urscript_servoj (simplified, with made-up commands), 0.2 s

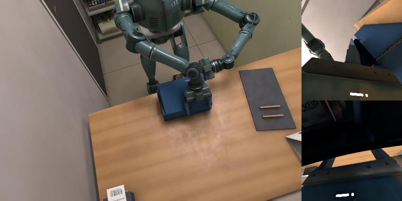R joints 104 -5 -116 52 -87 60 60, 652 37 75, 50 2 -87, -2 100 1, 100. L joints 64 50 -74 99 -27 43 -53, 465 40 107, 1 -99 -15, 86 8 -50, 0. Torso joints 266. Base. Camera 1050 -170 971, -49 -1 -87, 20 97 -13
right: servoj([1.8165, -0.0852, -2.0264, 0.9158, -1.5246, 1.0528, 1.0415])
right: rq_move(24)
left: servoj([1.1168, 0.8675, -1.2923, 1.7278, -0.4798, 0.7432, -0.9231])
left: rq_move(255)
set_torso([0.266])
set_base([0.000, 0.000, 0.0000])

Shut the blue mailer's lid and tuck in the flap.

right: servoj([1.8036, -0.0953, -2.0170, 0.8898, -1.5020, 1.0764, 1.0133])
left: servoj([1.1486, 0.8382, -1.2825, 1.6673, -0.4798, 0.7797, -0.9126])
left: rq_move(254)
